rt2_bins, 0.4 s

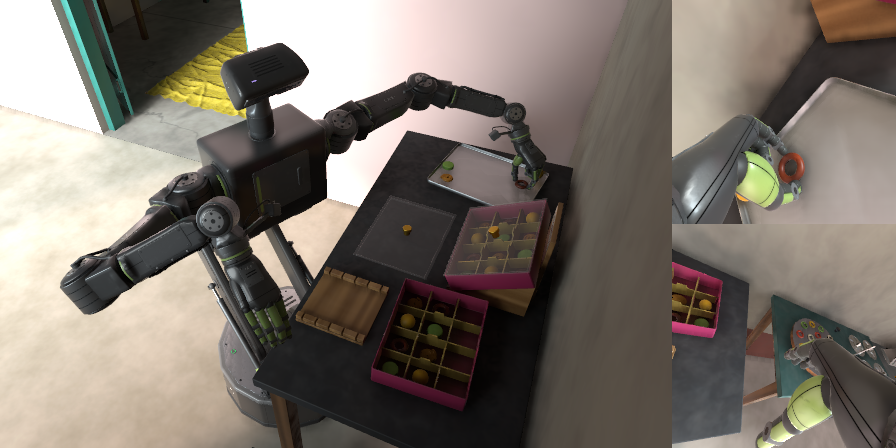R 423 -249 238, 0 0 -100, 100 0 0, 96, tips 15 -12 123, 21 106 124, 4 106 125, -13 107 122, -28 104 102. L 339 729 18, 1 0 -100, -100 -1 -1, 23, tips 15 -19 124, 15 -70 125, 7 -44 70, -10 -40 62, -21 -40 56. Base. Camera 985 -504 1053, -58 44 -69, 61 79 -2

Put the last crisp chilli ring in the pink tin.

0 128 129 128 128 128 128 0 128 128 128 128 128 128 128 128 128 128 128 128 128 128 128 128 129 138 128 128 128 233 128 128 128 128 128 128 128 128 126 128 127 127 128 127 126 128 128 128
